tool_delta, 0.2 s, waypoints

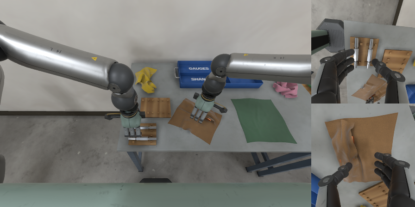R 232 598 363, 4 100 4, -56 5 -82, 55, tips 0 -36 145, 23 36 147, 0 36 146, -23 36 147. L -93 547 262, 0 100 7, -1 -7 100, 43, tips 0 31 145, 23 -30 147, 0 -30 147, -23 -30 147. Base. Head 0 54. Camera 667, 0 81 58, 100 0 0

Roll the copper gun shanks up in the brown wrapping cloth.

R499479493498500500493t500504500i500495500m500495500r500495500 L500500500500500500501t500500500i500500500m500500500r500500500 B500500500 E499500
